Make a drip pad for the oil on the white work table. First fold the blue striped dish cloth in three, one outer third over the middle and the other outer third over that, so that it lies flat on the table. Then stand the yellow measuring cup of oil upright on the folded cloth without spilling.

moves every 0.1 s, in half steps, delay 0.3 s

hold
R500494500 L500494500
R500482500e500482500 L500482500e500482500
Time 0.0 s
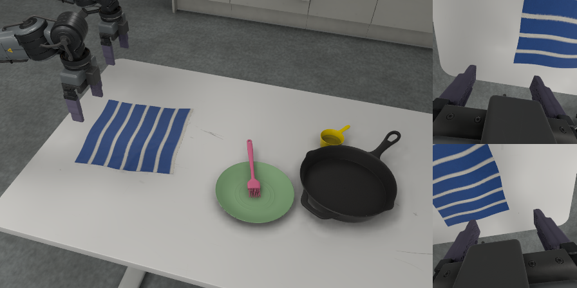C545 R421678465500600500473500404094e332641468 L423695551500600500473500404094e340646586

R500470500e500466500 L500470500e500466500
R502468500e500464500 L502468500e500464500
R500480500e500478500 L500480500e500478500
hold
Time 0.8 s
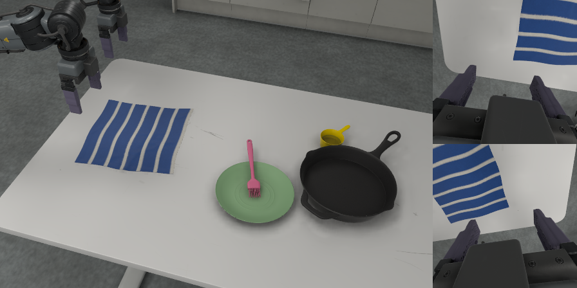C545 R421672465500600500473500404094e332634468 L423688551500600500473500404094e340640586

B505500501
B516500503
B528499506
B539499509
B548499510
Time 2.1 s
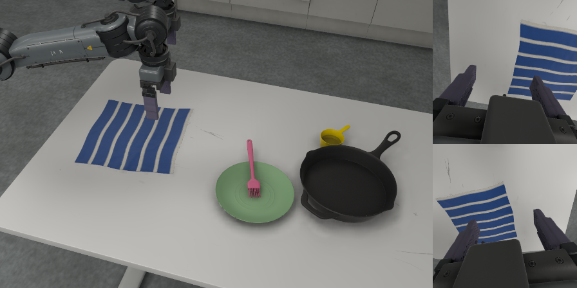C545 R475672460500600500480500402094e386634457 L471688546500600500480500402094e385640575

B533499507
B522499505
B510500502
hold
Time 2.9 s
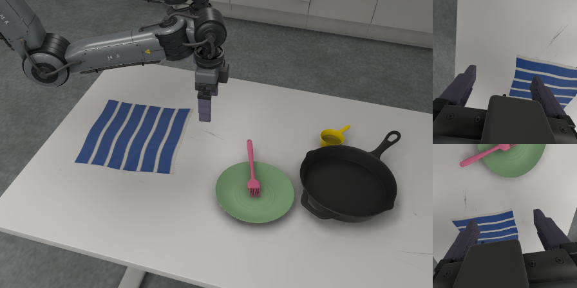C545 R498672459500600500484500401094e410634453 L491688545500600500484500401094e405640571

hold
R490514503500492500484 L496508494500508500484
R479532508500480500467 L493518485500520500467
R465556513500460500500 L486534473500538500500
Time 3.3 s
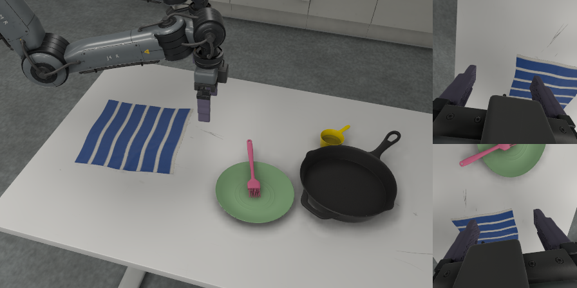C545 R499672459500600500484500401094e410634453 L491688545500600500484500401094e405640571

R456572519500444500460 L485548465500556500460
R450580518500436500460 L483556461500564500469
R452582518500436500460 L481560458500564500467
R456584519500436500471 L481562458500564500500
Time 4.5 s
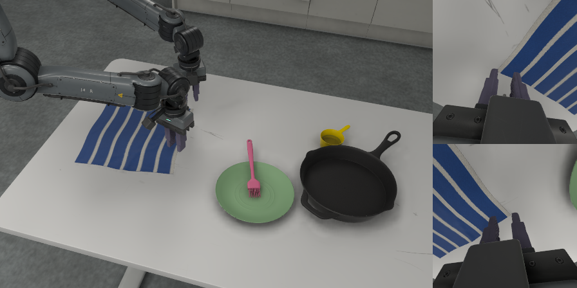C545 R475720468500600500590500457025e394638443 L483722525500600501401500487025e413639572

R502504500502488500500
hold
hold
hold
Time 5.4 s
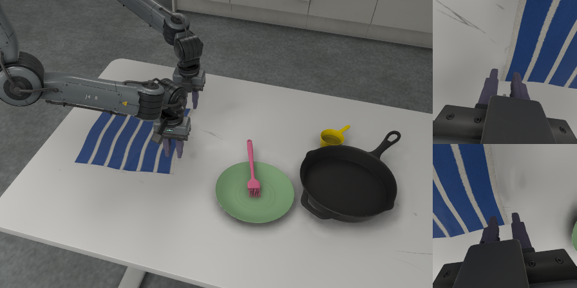C545 R473726468500600500599500485025e398637439 L482726525500600500402500517025e416638575

R496534496500492500500 L498534504
R498522498500496500500 L500520502
L498510500
R498504500
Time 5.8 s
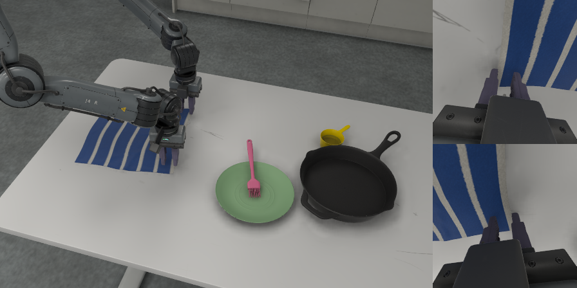C545 R470735467500600500600500493025e400637437 L480735527500600500403500523025e419638576

L498504502
hold
R496504500500500500490 L498504502500500500490
R492504501500500500490 L494504502500500500490
R488504501500500500490 L490504503500500500490
R486504501 L488504505500500502490
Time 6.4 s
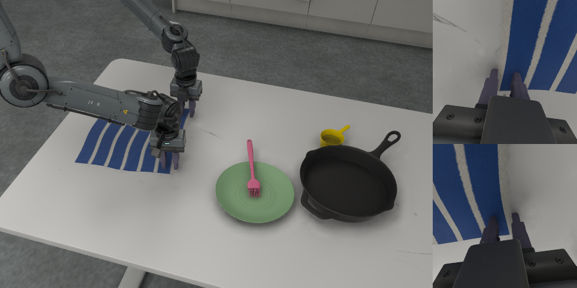C545 R471736467500600500600500494025e400636437 L480736527500600500403500523025e419638576

R486504499500502502493 L486504505500500502493
R486504499500502502493 L486504505500500500493
R486504501500500500493 L486504505500500500493
hold
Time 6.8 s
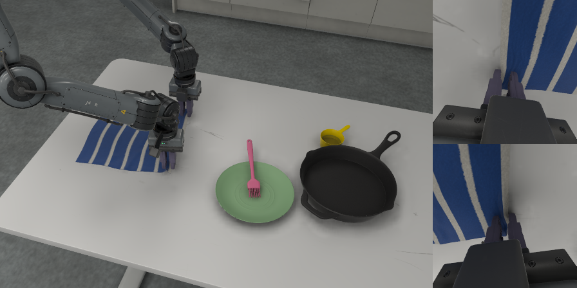C545 R469736467501600500600499495015e399637436 L479736527500600500403500523015e418638577

L494504502502500500495
hold
R496504498500500502495 L496504502500500502500
hold
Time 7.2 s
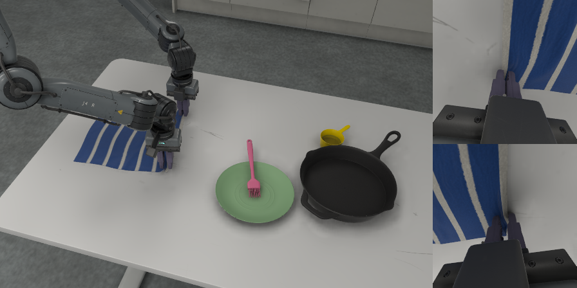C545 R468736468501600500600499494006e397637435 L477736527500600500403500523005e417638578

hold
hold
hold
R494490500498502494500 L496490504498500494500
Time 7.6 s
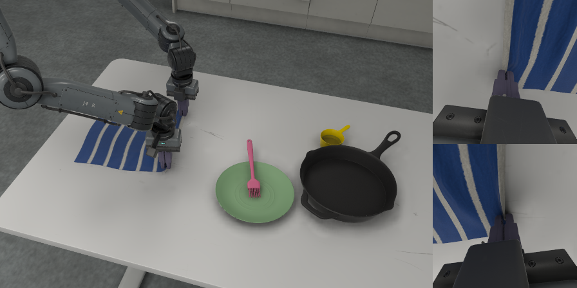C545 R468736468500600500600500495002e398637436 L477736527500600500403500523002e417638577

R490474499497502486500 L494474504499498486500
R486464501497502482500 L486464503497498482500
R484462501498504480500 L484462503496498480500
R476462504498504476500 L475462506494498475500
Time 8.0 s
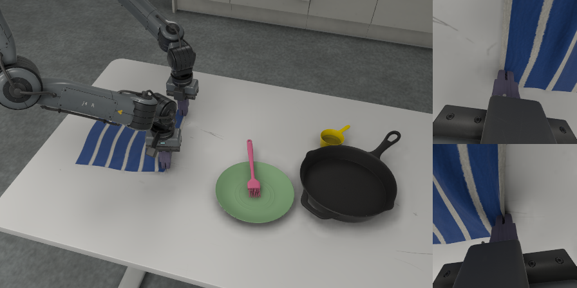C545 R467733468505600499600495494002e393637433 L476733528505600499403505523002e414638581

R463466507496504474500 L463466507494496473500
R451474510496504472500 L451474508494498471500e484476579
R447484512496504470500 L445484508494498471500
R443494510496504470500 L443494510492496471500
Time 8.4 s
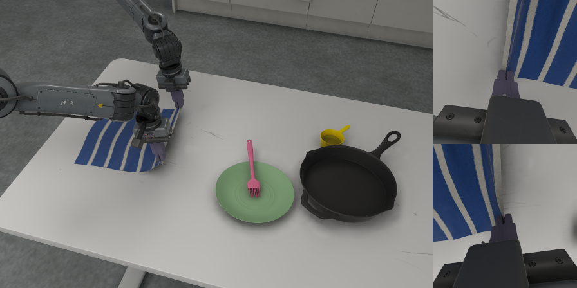C545 R461725468523597497597477491002e383635420 L471725529523597496405523520002e407636597

R443504510496504470500 L443504512494496469500
R445512508496504470500 L447510512494496469500
R449516506496504472500 L451516510494496471500
R457518507496504474500 L455520509496498476500
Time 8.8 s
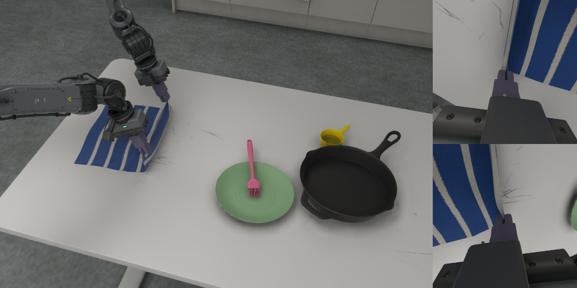C545 R450723470541591494590458490002e381630410 L460723530541591492411541517002e407631608

R461520505496504478500 L461520507496498478500
R469520506498504480500 L469518508496498480500
R476518504497504484500 L476516504497498484500
R488510501499502490500 L488510503499498490500
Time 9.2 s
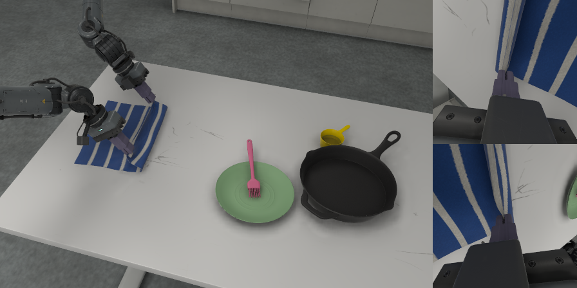C545 R439727472559581491580441489002e378633415 L449727532558581490420559514002e401633605

R498504500 L498504500
hold
R500500500
R498500500500500502523 L500500502500500500523
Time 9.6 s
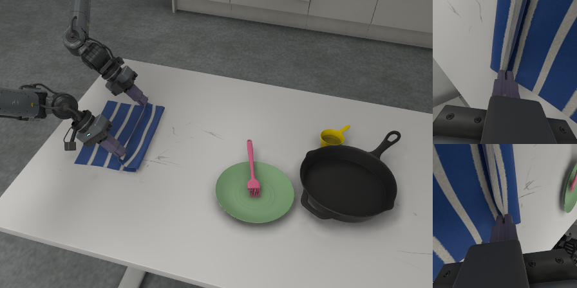C545 R435730473566574490573433488002e376634420 L444729533566574489427567512002e398634602

hold
hold
hold
hold
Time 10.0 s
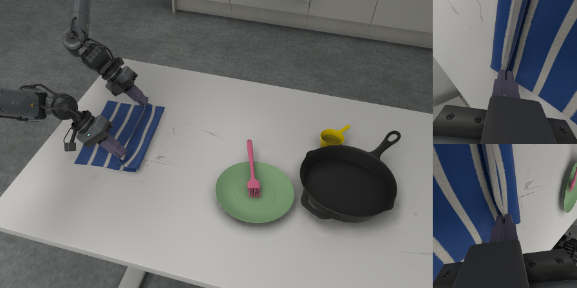C545 R435730473566575490574433488003e376634420 L445729533566574489427567512002e398634602

hold
hold
hold
hold
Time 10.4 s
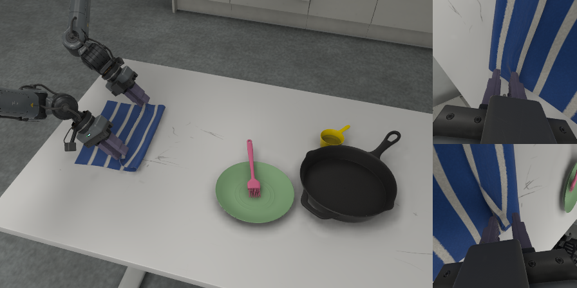C545 R435730472566575490574433488025e376634420 L445729533566574489427567512025e398634602

R492496501 L492498499500500502500
R482492505500500504500 L482494503502500506500
R463490507503500516500 L463490507503500516500
R447486512506500529500e493484465 L445486510506500529500
R437484515505500537500 L433484507507500537500
R430486519507500537500 L429486505507500537500
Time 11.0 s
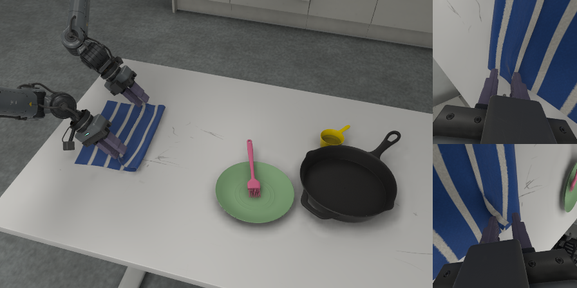C545 R432729473564577490576436488025e374633418 L442728533563577490424564512025e397633604

R428490525507500537500 L425490504507500537500
R430492525507500539500 L424492500505500539500
R440494523507500537500 L436494499505500537500
R450496518507500537500 L448496500507500537500
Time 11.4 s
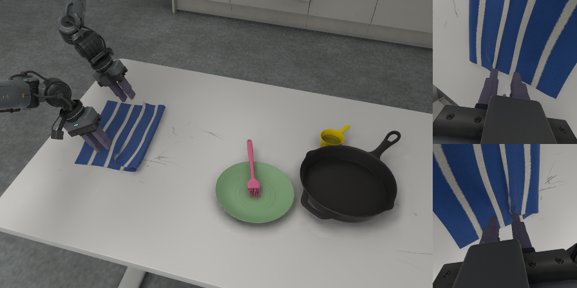C545 R418726477541591494590458485025e371630411 L427725535541591494410542515025e394630611

R461496513507500537500 L458498499507500539500
R473498508505500537500 L470498500505500537500
R484498503504500524500 L484498503504500522500
L494498504501500508500
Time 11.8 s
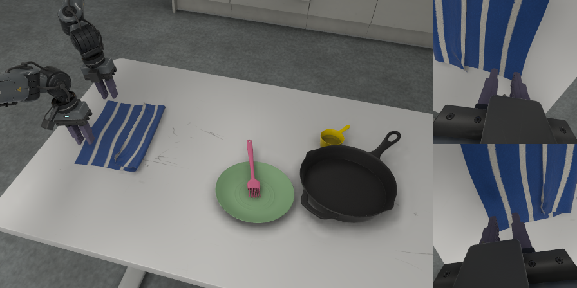C545 R404724481511599498598489484025e362628411 L413724534510599499402510516025e387628612

hold
hold
R502512494500498500500 L504512500500498500500
R503524484 L508526503500496500500
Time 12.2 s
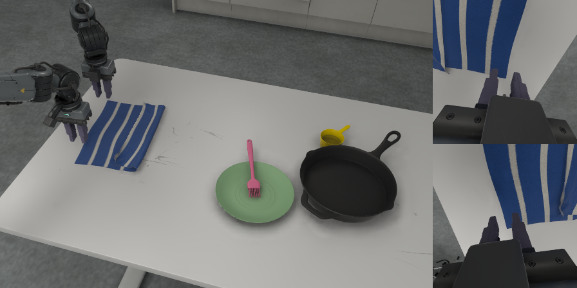C545 R402724481500600500599500484025e355628416 L410724535500600500401500516025e381628610

R506534474500498500500 L508536501500496500500
R506540474 L508542503500496500500
R503538482500498500500 L506540502500496500500
R503532492 L504532500
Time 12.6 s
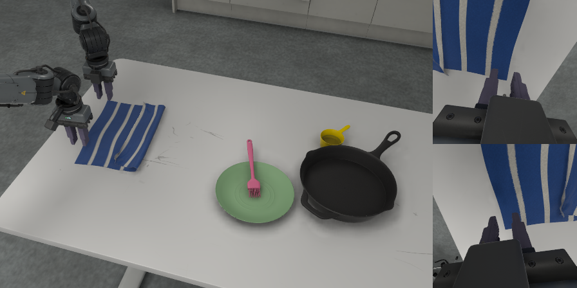C545 R403727479500600500599500485025e355629416 L412728535500600500401500514025e381629607

R500524498500498500500 L502520500500498500500
R500514498 L500512500
R500506500
L498504502
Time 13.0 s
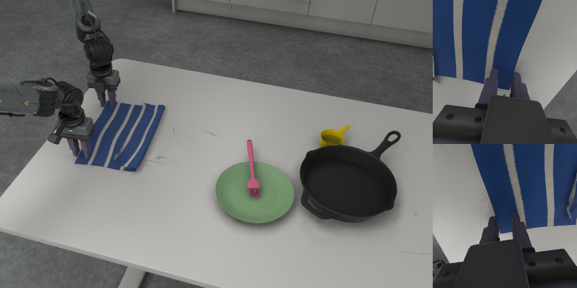C545 R404736476500600500599500486025e357630418 L413736535500600500401500511025e381631604

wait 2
R504504498500500500490 L502504500500500500490
R508504499500500500490 L506504500500500500490
R512504499500500498490 L510504499500500500490
R512504497 L512504499
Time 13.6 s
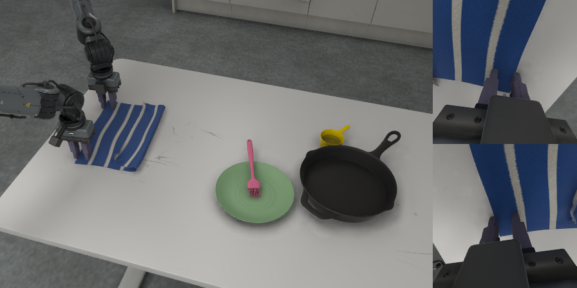C545 R404736476500600500599500487025e357630418 L413736535500600500401500511025e381631603

R508504497500500500492 L510504501500500500493
R510504497500500500492 L510504501500500500493
R506504498500500500495 L508504501500500500493
hold
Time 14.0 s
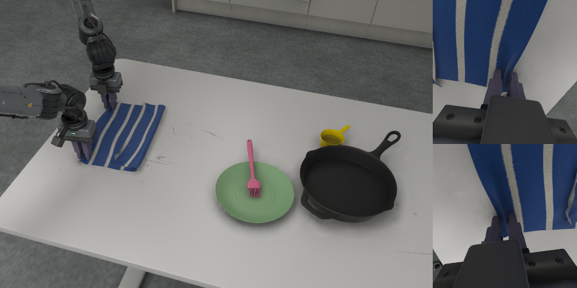C545 R406736476500600500599500487009e357630418 L415736535499600500401499511015e382631603

L502504500500500498494
L500504502
L500504502500500500500
hold
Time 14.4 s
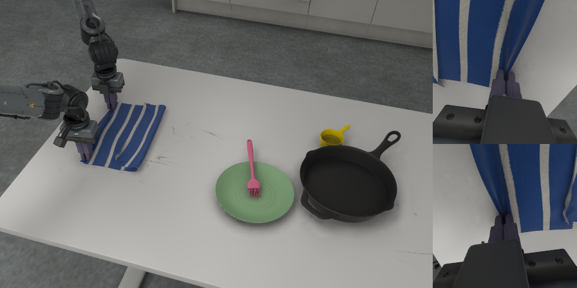C545 R407736476500600500599500487002e358631418 L416736535500600500401500511004e382632603

hold
R500490498499500508500 L502488500502500506500
R504474498501500514500 L506472498503500514500
R514462499503502518500 L514462497503502518495
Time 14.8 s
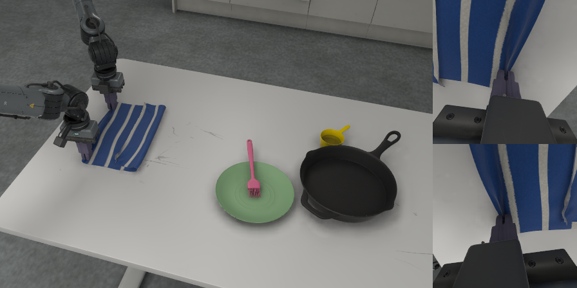C545 R407736476500600500599500487002e358631418 L416736535500600500401500511004e382632603

R522458498504502522500 L522458496502502520500
R533460494504500524500 L534462497504500524500
R541466489502500526500 L544468495504500526500
R551476486502500528500 L553476492506502529500
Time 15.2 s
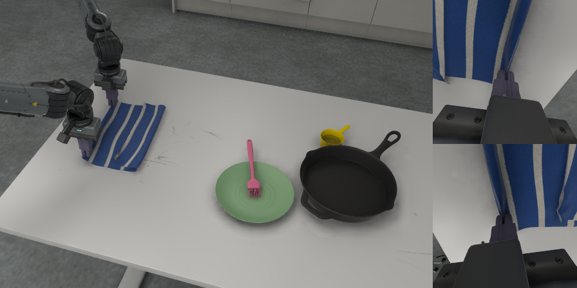C545 R410729475487599503598513486002e353632428 L419728534487599502402487512002e376632596

R559484489504500530500 L563484491506502529500
R563494489504500530500 L567494491506502531500
R563502489504500530500 L565502489506502531500
R559508490504500528500 L561508489506502529500
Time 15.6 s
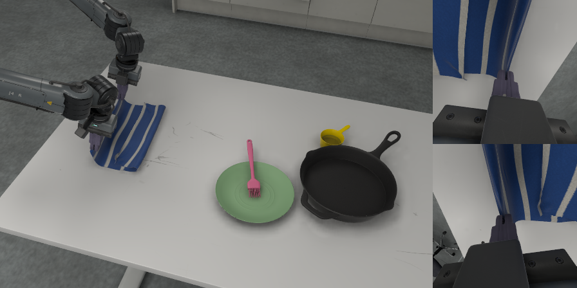C545 R420723473467594505593534487002e361637455 L430723533466594504407466512002e378637572

R557512492504500526500 L559514490504502526500
R551518492502500524500 L551518492504500524500
R545520491502500522500 L545518493504500520500
R535518493503500518500 L537518495503502518500
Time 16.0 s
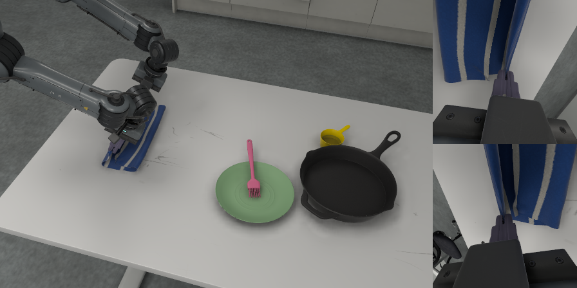C545 R433725472447584508583554488002e386639462 L443725531446584508417446512002e400639558

R526516496503500514500 L528518496501502516500
R512512497501502508500 L514512497501500508500
hold
L494502502
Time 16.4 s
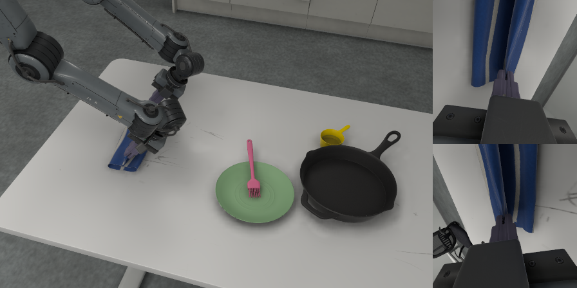C545 R441728470436576510575565489002e408635457 L451728530435576510425435512002e422635554

hold
hold
hold
R500500500500500502523 L498500500500500500523
